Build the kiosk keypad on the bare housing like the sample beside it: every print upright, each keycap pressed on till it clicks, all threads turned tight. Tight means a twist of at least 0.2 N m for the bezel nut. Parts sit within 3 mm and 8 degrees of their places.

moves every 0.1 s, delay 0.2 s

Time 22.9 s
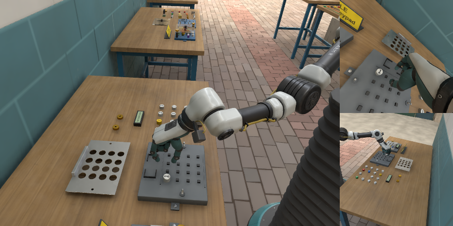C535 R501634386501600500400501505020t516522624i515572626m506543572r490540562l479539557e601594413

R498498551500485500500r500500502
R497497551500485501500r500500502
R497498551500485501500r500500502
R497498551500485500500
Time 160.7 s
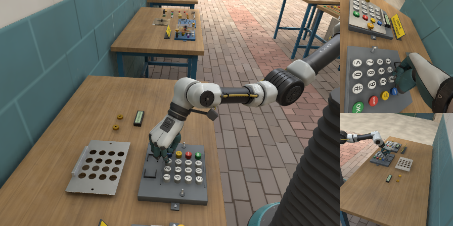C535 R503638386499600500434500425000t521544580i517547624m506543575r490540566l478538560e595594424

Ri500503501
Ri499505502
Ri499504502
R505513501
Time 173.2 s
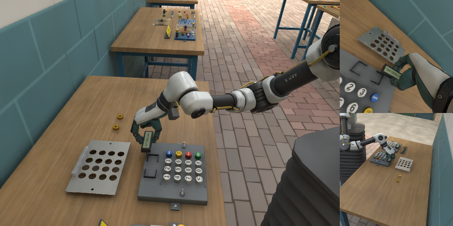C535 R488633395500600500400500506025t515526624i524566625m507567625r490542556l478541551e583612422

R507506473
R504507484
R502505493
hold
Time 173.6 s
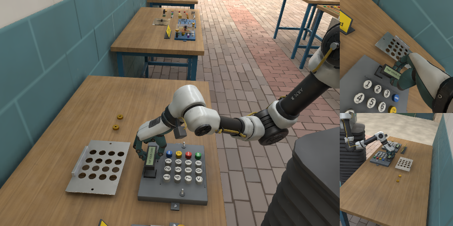C535 R491635383500600500400500506025t515526624i524566625m507567625r490543556l478542551e585620403

hold
hold
hold
hold
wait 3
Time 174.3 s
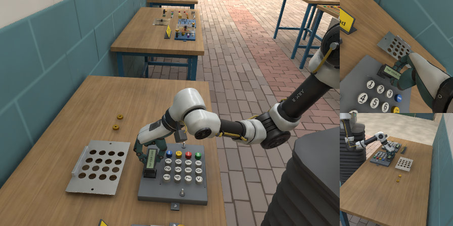C535 R491636383500600500400500505025t515526624i524566625m507567625r490543556l478542551e585621402

R500499500
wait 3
R501501500501500504500
R502503501503500508500
R503504501503500510500
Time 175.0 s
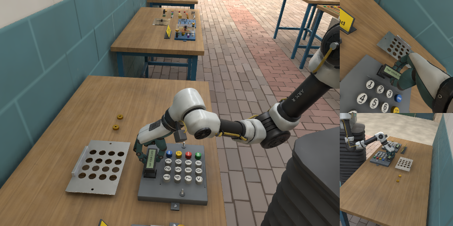C535 R490637383498600501400498506025t515526624i524566625m507567625r490543556l478542551e586621402

R502504500503500509500
R501504500502500506500
R500504499
R500503497
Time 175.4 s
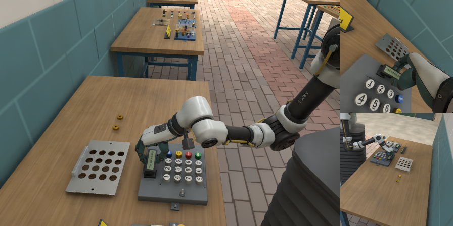C535 R491639384486599504401486505025t515526624i524566625m507567625r490543556l478542551e593623401

R500501496499501500500
R500501497498500500500
R501501499496500500500
R502501500497501499500
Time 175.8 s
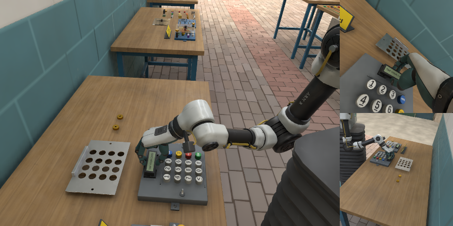C535 R491640383486599503401486506025t515526624i524566625m507567625r490543556l478542551e594623400

R503501500499501497500
R501501499500501494500
R499502499500500491500
R498502500499500492500
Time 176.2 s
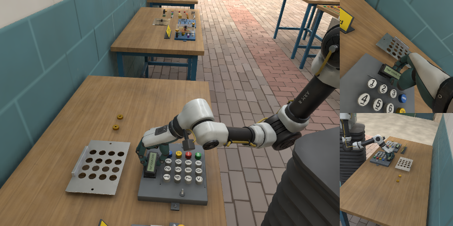C535 R491641383490599500401490507025t515526624i524566626m507567625r490543556l478542551e593622402

R498501501500500495500
R499501501500500498500
hold
hold
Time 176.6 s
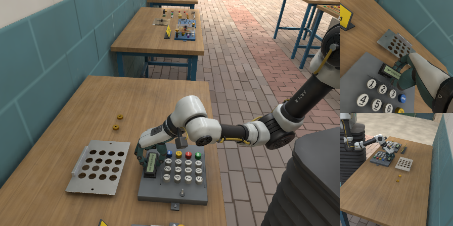C535 R491641383497600500400498507025t516526624i524566625m507566625r490543556l478542551e589622402

R500500500t501511498i499494498m499495498
Rt500504499i500498499m500498499
R500499499t500499500i500501500m500501500
R500497499t500497500i500503500m500503500
R500490499t500495500i500505500m500505500
R499483499t500492500i500509500m500509500r500498504l501498503
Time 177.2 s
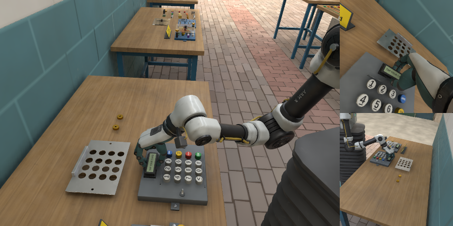C535 R491641384498600500400498507029t516524624i524568625m506568625r490543556l478542551e588621402

R495479500t499495500m500507500l500499503
R491480500r500498507l500499504
R492487499r500500504
Rr500500504
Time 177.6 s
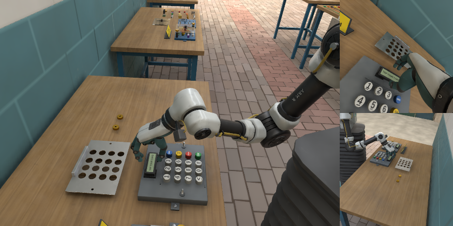C535 R488634384498600500400498507044t515517624i524576625m506576625r490541560l478541554e584620403

Rl500500502
Rr500500502
Rr500500502
Rl501500501
Rt500499500i499501500
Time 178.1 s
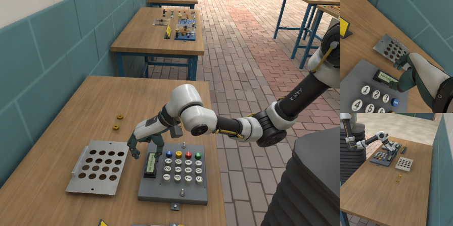C535 R488633384498600500400498507044t515517624i524577625m506576625r490541566l478540558e582620402

Rt500493502i499508502m500505501r500500503l500499502
Rt500483502i498515502m499514502r499501525l501497514
Rt500476499i498523499m498523501r497526551l500507538
Rt500479497i498520497m498523499r497553549l496539547
Rm498516498r498562526l492562529
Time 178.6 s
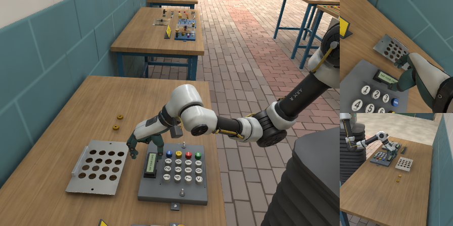C535 R488633384498600500400498507076t515501626i522593627m506591627r489543596l479537577e582620402

Rm499507499r500535506l493553504
Rr501515499l499523495
Rr500507499l500509496
R497498500t500516501i500489501m500488500r500491499l501477505
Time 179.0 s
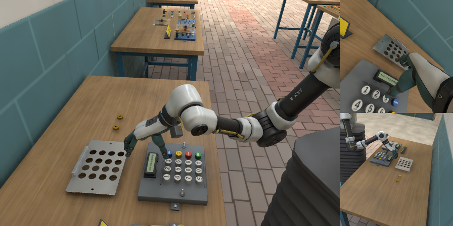C535 R488633384498600500400498507096t515488623i521606624m504606625r487601623l472599605e582620402

R489497500r500490499l500487505
R478496501t500513500i500487500m500489500r500490499l500496502
R468497501500499500500t500511500i500489500m500488500r500489500l500495500
R460498502499498500500t500514500i500488500m500488500r500488500l500488500
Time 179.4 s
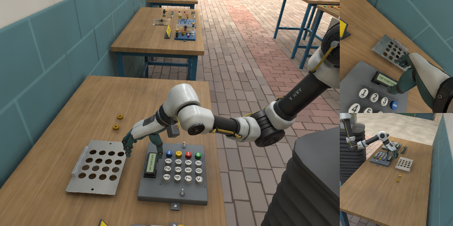C535 R483633384498600500400498507075t515504624i521593625m504594625r488593621l472588609e578619401

R453498502499497500500t500514500i500488500m500488500r500488500
R450498503499497500500t500511500i500488500m500488500r500488500l500490499
R449498503498496500500t500509500i500488500m500488500r500488500l500496500
R449498503498496500500t500509500i500488500m500487500r500488500l500495500
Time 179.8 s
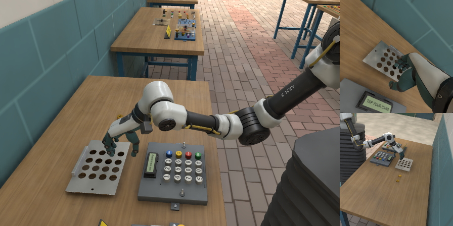C535 R464633385499600498400499503044t515519624i521577625m504579626r488578622l472575609e563613397

R450499503499496500500t500501500i500498500m500499500r500495500l500498500
R453501502499497500500t501507498i500496499m500498499r500496500l500497500
R459504502499498501500t500501500i500498500m500498500
R470506502t501506499i500495499m500495499
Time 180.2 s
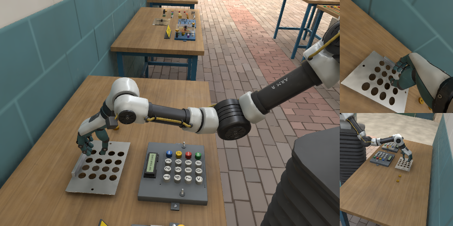C535 R443634386501600496400501498029t515526624i521569625m504571625r488568622l472570609e545600390

R483508501500499501500t501509498i500494499m500495499
R492506500t500501500i500499500m500499500
R498502499t500503500i500498500m500499500
Rt499494502i500503501m500501501
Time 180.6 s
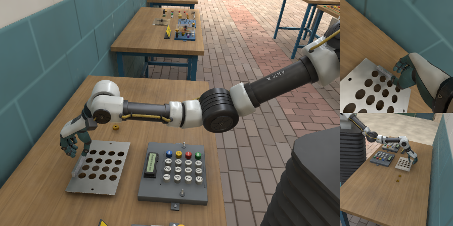C535 R433637386501600495400500496016t516534623i521563624m504565625r488566622l472569609e537591386

hold
hold
hold
hold
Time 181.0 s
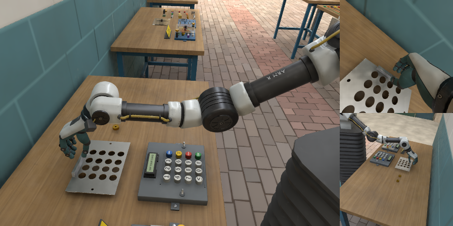C535 R433637386500600495400500496023t515528625i521566625m504566626r488566622l472569609e537591385

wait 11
R503497500
hold
hold
hold
R502504500t500506500i500495500m500494500r500495500l500495500
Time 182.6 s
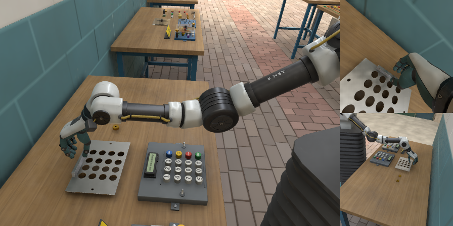C535 R433637386500600495400500496023t515528625i521566625m504566626r488566622l472569609e537592386

R503509500
R503511500t500506500i500494500m500494500r500495500l500495500
R502508499t500505500i500494500m500494500r500495500l501495500
R501503499t500505500i500494500m500494500r500495500l501495500
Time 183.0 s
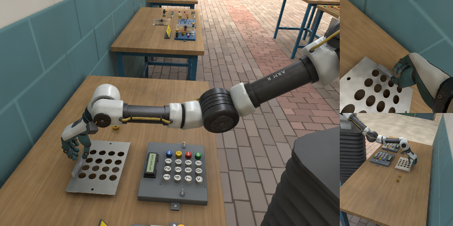C535 R434641387500600495400500496012t515533625i521561626m504560626r488561622l472564609e538592385

R502500499t500505500i500499500m500494500r500495500l500495500
Rt501509497i500494498m500497499r500493500l500493500
Rt503527488i499485494m501494496
Rt506540477i498477489m501489493r501494497
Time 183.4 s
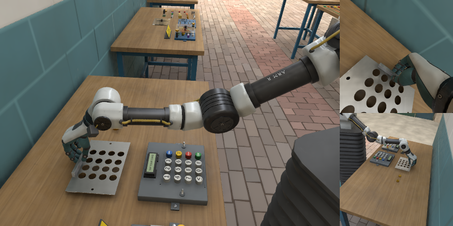C535 R434642386500600495400500496006t515536625i521558626m504556627r487555622l472557609e538592385

R501499500t506543473i498475487m501487493r501492496
Rt506543473i497474487m501486493l500498500
R501498499r501493497
R502494499
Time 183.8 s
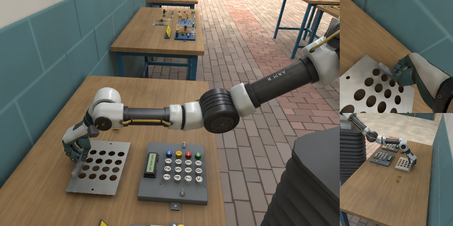C535 R434642387500600495400500496003t516538624i522557626m505556625r487554622l472553609e538592385

R502488499
R501476499
R503467499500500500500
R513464499499499498500
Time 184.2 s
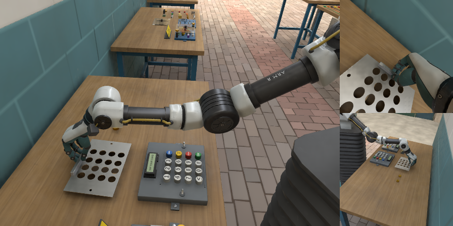C535 R434639386500600495400500496004t517538624i522557626m506555625r487552621l472552609e538592386

R526468498499498496500
R537478497499498496500
R544489496499498495500
R546496496499497495500
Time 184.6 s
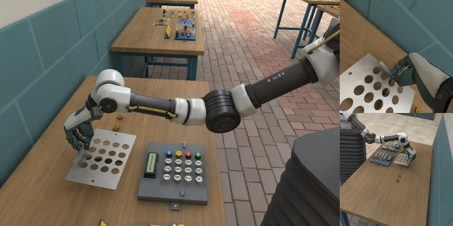C535 R442627386503600494400503494004t517537624i522557626m506555625r488552621l472552609e543598391

R545497496498497495500
R546498496498497495500
R546498496498497495500
R546498496499498495500
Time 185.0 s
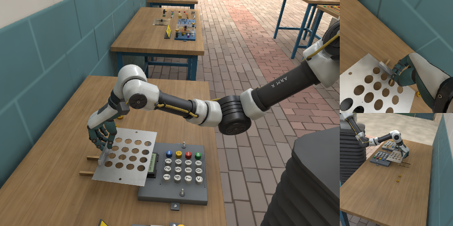C535 R461626385509599493401508490004t517537624i522557626m506555625r488551621l472552609e555606401

R546498496499498496500
R546499496499499497500t503544473m499488494
R546499496
R543500496
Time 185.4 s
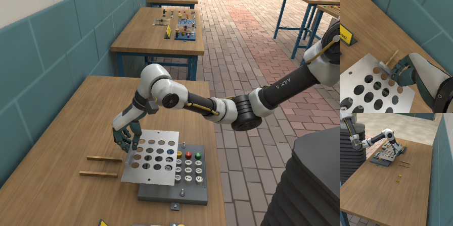C535 R480626384513599492402512488004t517537624i522557626m506555625r488551621l472552609e567610412

R539502496
R528505497
R517507498
R507504498
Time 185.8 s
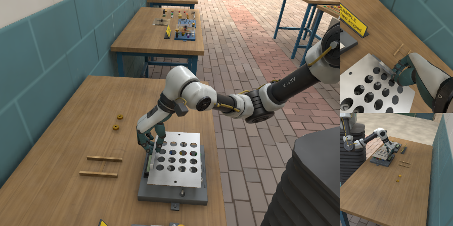C535 R496628383514599492402513488004t517537624i522557626m506555625r488551621l472552609e579611422

hold
hold
R500498499500500499500
hold
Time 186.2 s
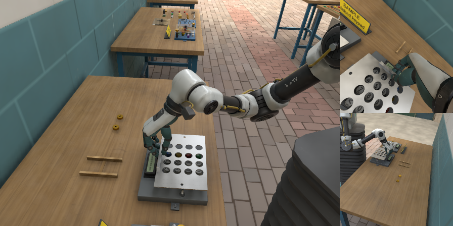C535 R498629383514599491402513488004t517537624i522557626m506555625r488551621l472552609e581611423

hold
hold
Rt502544473m499489494
hold
R500499498
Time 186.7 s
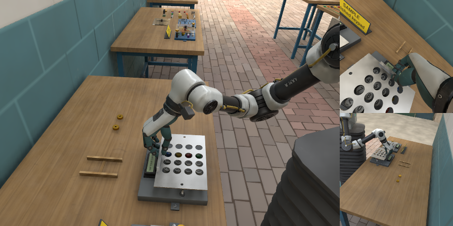C535 R498629383515599491402513488004t517537624i522557626m506555625r488551621l472552609e581611423

R499499498
hold
hold
hold
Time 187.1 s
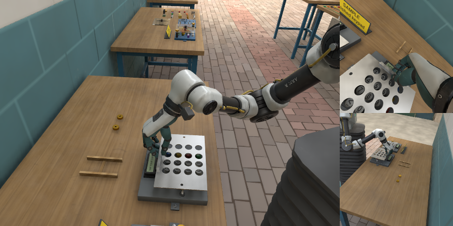C535 R497630383514599491402513488003t516537624i522557626m504555625r488552621l472552609e581611422

R503503499500499501500
R505508499500499503500
R504508500
R502505499
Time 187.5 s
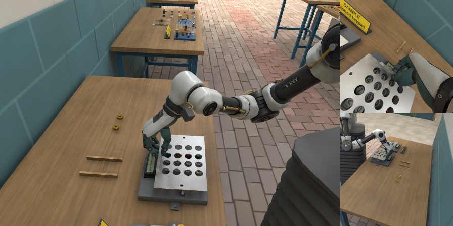C535 R498632383512599492401511487003t516537624i522557626m504555625r488552621l472552609e583611422

R500504499
R500505499501500500500t502544473i497473486m501490495
R501505499501500501500
R502505498500500502500
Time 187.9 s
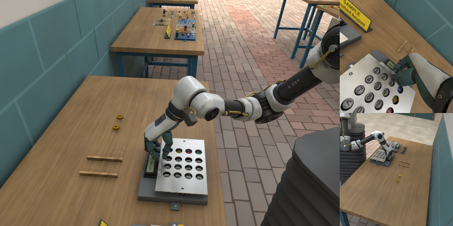C535 R498635383511599492401510487003t516537624i522557626m504555625r488552621l472552609e585613421

R502504499499500504500
R502504499499500505500
R502502500499500506500
R502501499499499506500
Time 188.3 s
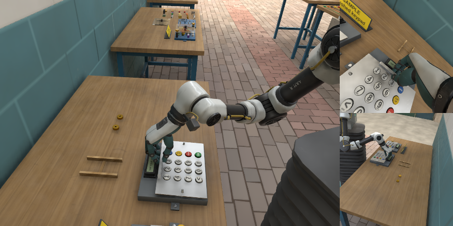C535 R498638383506599491401505487003t516538624i522557626m504555625r488552621l472552609e590613422

R501500499500499504500
hold
hold
hold
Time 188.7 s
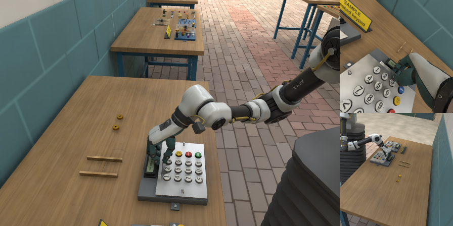C535 R499638383500600490401499486003t516538624i522557626m504555625r488552621l472552609e593613423

R501498499500500501500t499524490i498485495m500495498r501497499
Rt500501500i500499500m500499500r500499500
R501497499t500498500i500502500m500502500r500502500l500502500
R501497499t500496499i501504499m500504499r500504500l500505500
R501497499t499491499i500508499m500510499r499515501l500515500
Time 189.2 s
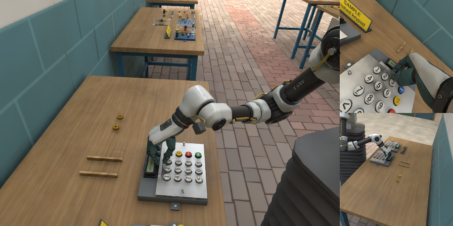C535 R499638383499600490401498486006t517536625i522559626m504555626r488552622l472552609e593613424

R501497498i500508499m500511500r500510500l500513500
R501493498t499496500i499503500m500511501
R500488499m500503501r500502500l500503500
R500481499i499498500m500498500
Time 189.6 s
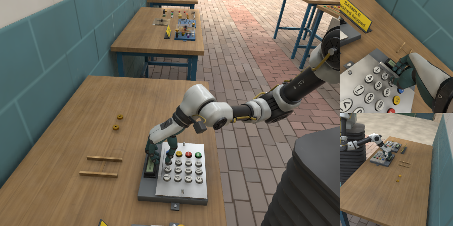C535 R499637383499600490401498487023t516528624i522567625m504566625r487564622l472566609e593613424

R500479499m500497500r500501500
R500485498i500499500
hold
R500498499
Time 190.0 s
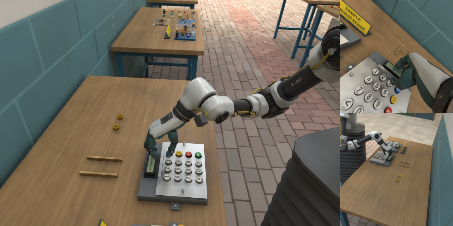C535 R499631383499600490401498486022t515528624i521565625m504565625r487565622l472567609e590609428

R500498499
hold
hold
Rt499496502i500506502m500502501r500499500
